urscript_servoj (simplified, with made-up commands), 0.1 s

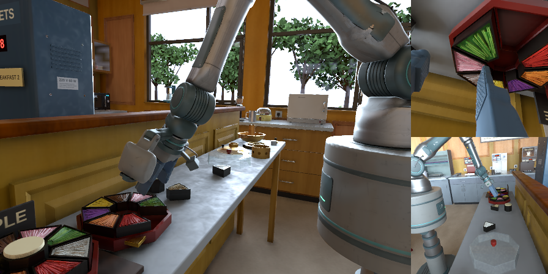R joints -29 47 112 70 -18 -39, 600 227 85, 53 -4 -85, 10 99 1, 68. Torso joints 255. Base. Camera 264 743 309, 32 -93 -15, -94 -33 3
servoj([-0.4981, 0.8128, 1.9541, 1.2246, -0.3155, -0.6796])
rq_move(64)
set_torso([0.255])
set_base([0.000, 0.000, 0.0000])

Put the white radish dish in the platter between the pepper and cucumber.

servoj([-0.4162, 0.7811, 2.0492, 1.0419, -0.3385, -0.4990])
set_base([0.000, 0.000, 0.0003])
